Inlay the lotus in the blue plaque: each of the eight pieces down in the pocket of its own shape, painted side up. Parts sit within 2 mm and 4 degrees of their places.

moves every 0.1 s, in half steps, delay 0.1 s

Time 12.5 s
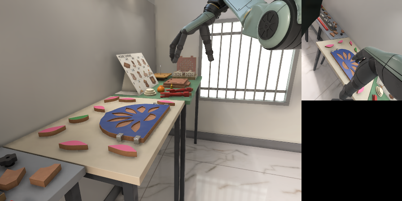C517 R540509420500600500400500496115t519487648i527625649m505626650r484626645e574489350

hold
Rm500498500
Ri497500500m500477498r500488501
Ri495500500m501448482r500451492
Ri493500499m502437455r502431465
Rm502456451r503443438
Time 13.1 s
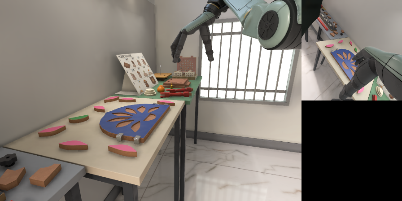C517 R540509420500600500400500496104t519487648i524625649m505596645r484604646e574489350

Rm502482467r504475447
Rm501496487
Rm500499493r500500492
Ri500501500m500500494
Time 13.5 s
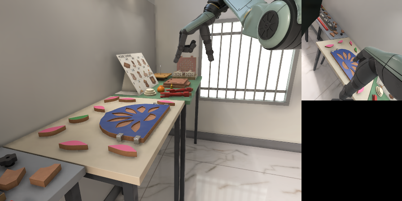C517 R540509420500600500400500496081t520487647i520621650m508553595r487548582e574489350

R499502496t500503501i500497500
R494502489500502500500t500507501i500493500
R482508470500504500500t500510501i500491500
R468514447500506500500t500510500i500491500
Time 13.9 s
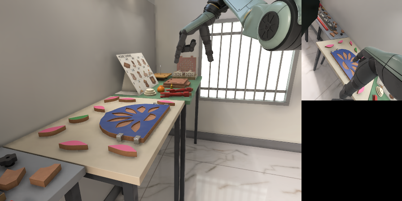C517 R539509419500600500400500496075t520490648i520616650m508553590r487548580e574490349

R456520422500508500500t500510500i500491500
R445526402500510500500t500510500i500490500
R440530393500512500500t500511500i500489500
R439530394498514501500t500511500i500489500
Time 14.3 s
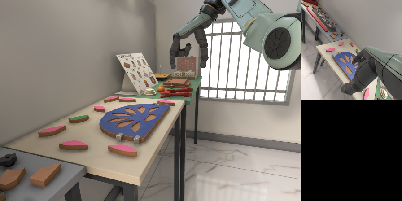C517 R529514400500600501400500504053t520506649i520602650m508553590r487548580e570503329

R439530394498512501500t500511500i500490500
R440530393498512501500t500510500i500495500
R440530391498512501500t500499500i500499500
R438530392498512501500t500507499i500490499m500500498r500500498
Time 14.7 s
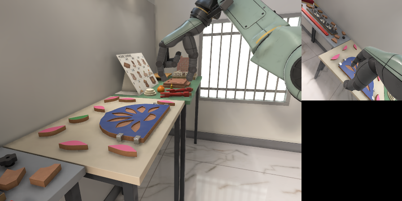C517 R517520380500600501401500513035t520518649i520592650m508553590r487548580e569510312

R438530392500512500500t500501500i500498500m500500501r499500500
R440530393501512502500t500504500m500500501r500500501
R442528397499512503500t500505500i500496500m500500501r500500501
R446528404499512503500t501515498i502485497m500500496r500500497
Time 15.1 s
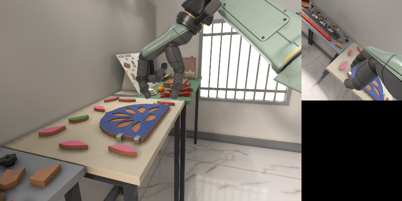C517 R503527356501600501403501522031t520521649i520589650m508552590r486548580e572515291

R451526413499510503500t500501500i500501500m500501500r500501500
R457522424499508503500i499507501m500500501r500500501
R464518440498508501500
R478510463
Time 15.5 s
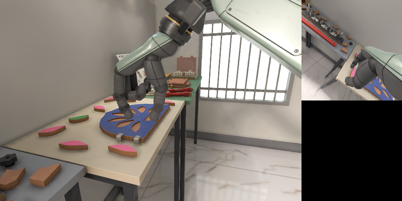C517 R493532336501600501405500530025t520526648i520586650m508553589r486549579e579515281

R490504482
R496502495501500502500
hold
hold
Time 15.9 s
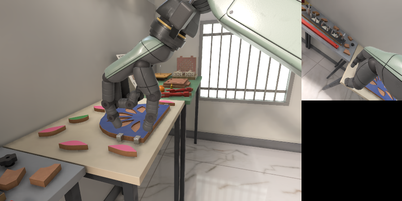C517 R490534331500600500405500532028t520524649i520589650m508552589r487548580e581515280

hold
B500500498
B500500494
B500500488
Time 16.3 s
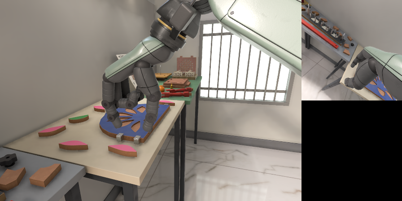C517 R490534331500600500405500533028t520523649i520589650m508552589r487548580e581515280

B500500482
B500500477
R501500502 B500500472
B500500468
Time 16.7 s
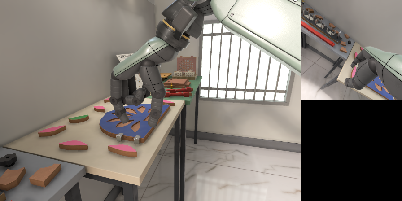C517 R493534339500600500408500539028t520523649i520589650m508552589r487548580e581515281

B500500463
B500500458
B500500454
B500500451
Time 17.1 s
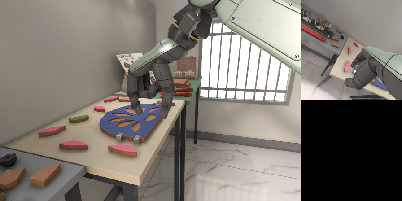C517 R500534350500600500413500549028t520523649i520589650m508552589r487548580e581515282

B500500447
B500500444
R502500499 B500500441
B500500438
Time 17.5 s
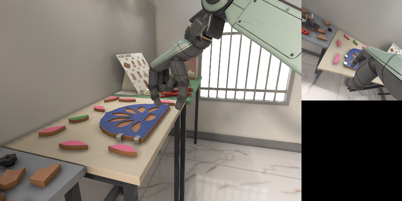C517 R512534365500600500422500563028t520523649i520589650m508552589r487548580e581515285

B500500435
B500500434
B500500433
B500500431
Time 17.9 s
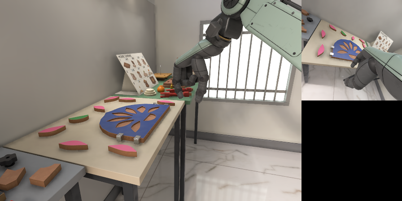C517 R531534380500600500436500577028t520523649i520589650m508552589r487548580e582515288

R501498502 B500500430
B500500430
R500500500 B500500431
B500500431
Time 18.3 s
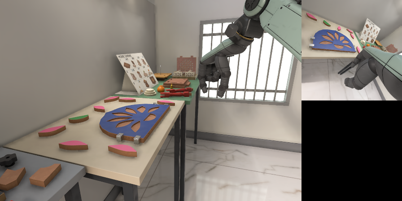C517 R553533393500600500454500589028t520523649i520589650m508552589r487548580e583515292

B500500432
B500500433
B500500435
B500500437
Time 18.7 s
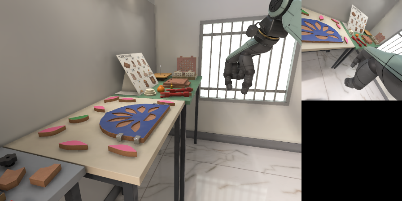C517 R577534399500600500473500596028t520523649i520589650m508552589r487548580e585515295

B500500440
B500500443
B500500446
B500500450
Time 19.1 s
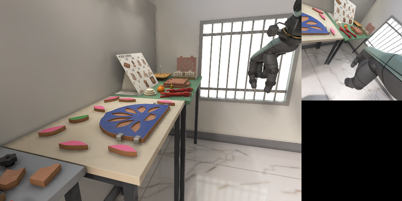C517 R598534401500600500491500600028t520523649i520589650m508552589r487548580e588515297

B500500454
B500500458
B500500461
R498500501 B500500466
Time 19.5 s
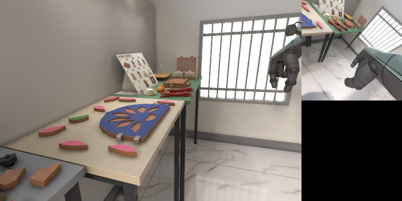C517 R615534400500600500505500600028t520523649i520589650m508552589r487548580e590515298

B500500471
B500500477
B500500482
R497500499 B500500487
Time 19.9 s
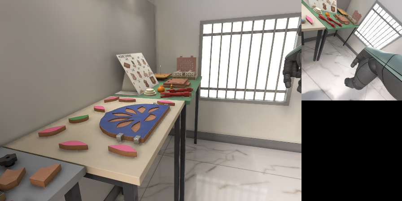C517 R624534398500600500513500599028t520523649i520589650m508552589r487548580e591515299

B500500492
B501500497
B507500500
B518500500
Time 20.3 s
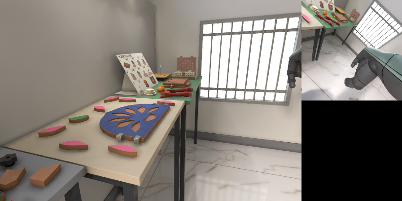C517 R626534398500600500515500599028t520523649i520589650m508552589r487548580e592515299

B530500500
B540500500
B548500501
B553500501
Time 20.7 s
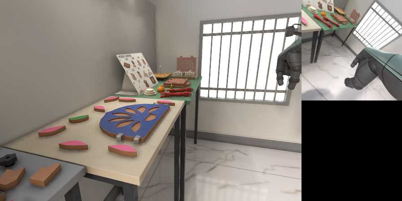C517 R622534415500600500515500599028t520523649i520589650m508552589r487548580e588515316

B556500500
B555500500
B552500500
B545500500
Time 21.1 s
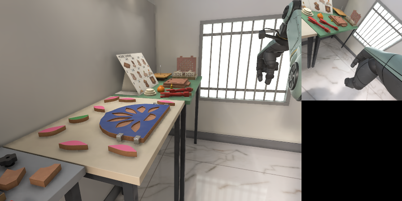C517 R617534439500600500515500599028t520523649i520589650m508552589r487548580e583515339

B537500500
B526500500
B515500500
hold
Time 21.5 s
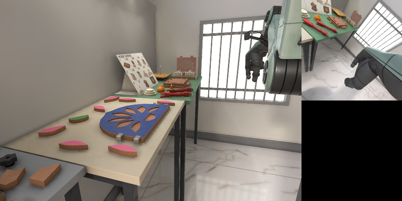C517 R614534450501600500515500599028t520523649i520589650m508552589r487548580e580515350

hold
R501498497
hold
hold
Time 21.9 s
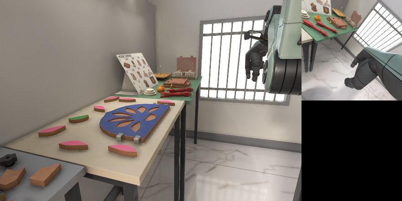C517 R615533450500600500515500599028t520523649i520589650m508552589r487548580e580515351

hold
hold
hold
R494502502
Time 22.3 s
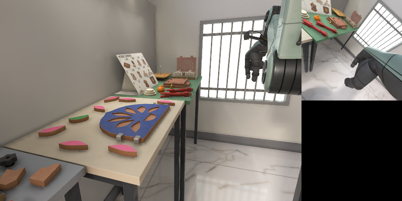C517 R614534450500600500515500599028t520523649i520589650m508552589r487548580e580515351

R482504508500502500500
R456510514500506500500
R433516521500508500500
R420520526500508500500
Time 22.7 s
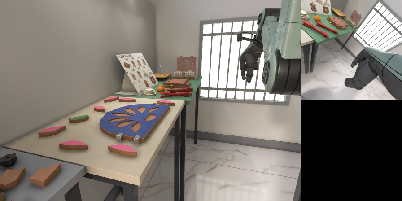C517 R608535453500600500518500598028t520523649i520589650m508552589r487548580e580515350

R415522529500508500500
R411524531501510502500
R409524531503510501500
R407524532503510501500
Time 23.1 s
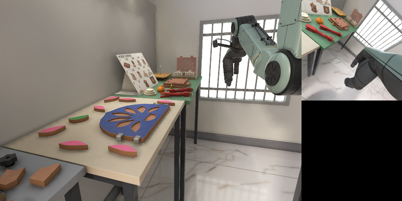C517 R586541460501600500526500596028t520523649i520589650m508552589r487548580e582515349

R402524534501510502500
R396526536501510502500
R390528537501512502500
R387528541501512502500
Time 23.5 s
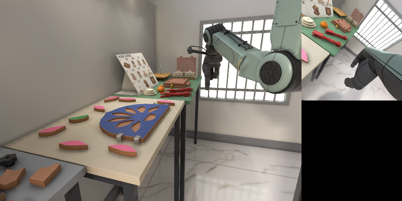C517 R567546466501600500533500594028t520523649i520589650m508552589r487548580e582515356

R385528541501512502500
R384530539501512502500
R384530539501512502500
R386532539501512502500
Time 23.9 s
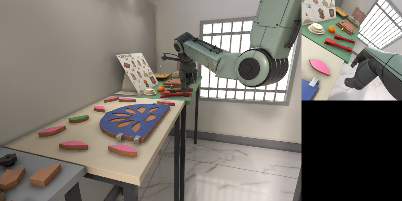C517 R541553475501600500542500591028t520523649i520589650m508552589r487548580e574514370

R400532534501512502500
R418532526500510500500
R445528518
R471520509501502502500
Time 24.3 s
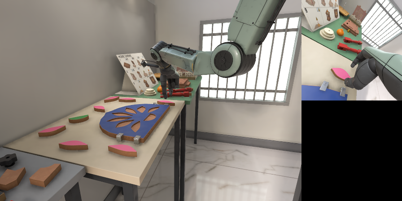C517 R520560482501600500550499587028t520523649i520589650m508552589r487548580e561509383

R491512505
R498506501
R500502500
hold
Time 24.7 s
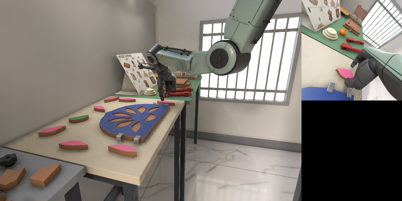C517 R518562483500600500550500586028t520523649i520589650m508552589r487548580e558507386

hold
R501514502
R499526503
R498528501
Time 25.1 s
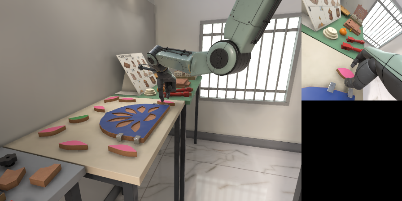C517 R518565483500600500550500586028t520523649i520589650m508552589r487548580e558507386

R500522500
R500514500
hold
hold
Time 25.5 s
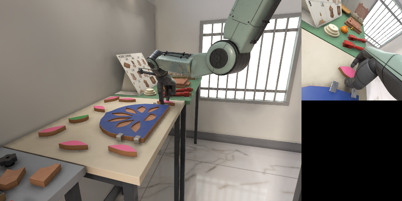C517 R518569483500600500550500586028t520523649i520589650m508552589r487548580e558507386

Rt500502500i500498500
R500502500t500506500i500495500
Ri500495500
Rt500505500i500494500
Rt500504500i501494500
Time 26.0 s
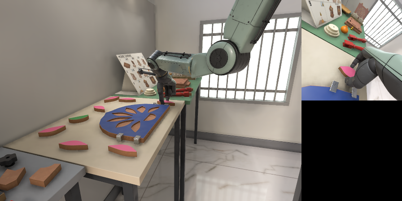C517 R518569483500600500550500586021t520528649i520585650m508552589r487548580e558507386

Rt499500500i500497500
Rt500503499i500496499r500500499
Rt501507498i501493498m500500497r500500497
Rt501511498i501490498m500500496r500500496
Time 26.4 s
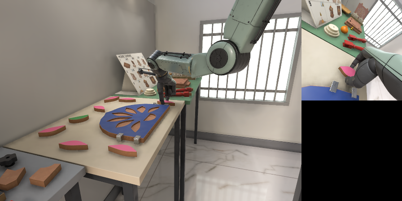C517 R518569483500600500550500586019t519529649i520582650m508552589r487548580e558507386

R502494499t501510498i501491498m500500496r500500496
R502486499t501510498i501490498m500500496r500500496
R500476500m500500496r500500497
R500468500m500500496r500501497
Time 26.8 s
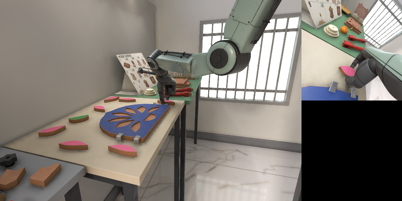C517 R518567483500600500550500586017t520530648i520581650m508552584r487548574e558507386

R500468500m500500496r500501497
R500476500
R500486500m500500497r500501497
hold
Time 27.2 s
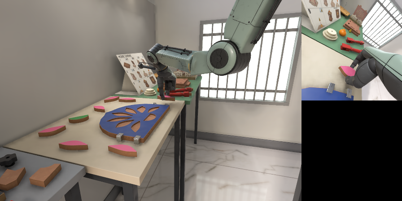C517 R518561483500600501550499586017t520530648i520581650m508553579r487549571e558507386

Rm500501498r500501498
hold
R497500499m500501498r500501499
R494496496500498500500
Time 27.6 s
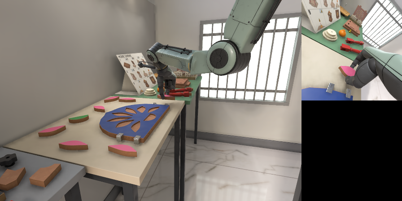C517 R518561483500600500550500586018t520530648i520581650m508553577r486551568e558507386

R488492489500496500500
R474488471500488500500
R455486451500480500500
R439488434500474500500
